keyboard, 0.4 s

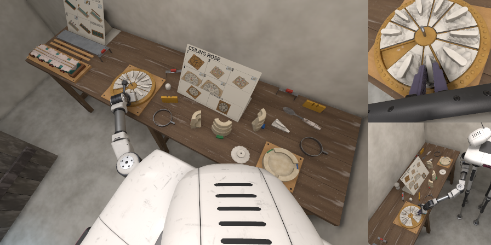R -395 907 657, -7 75 66, 99 1 10, 15. Base. Camera 965, -7 89 45, 100 7 0

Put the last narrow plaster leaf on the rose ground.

> r7 z13
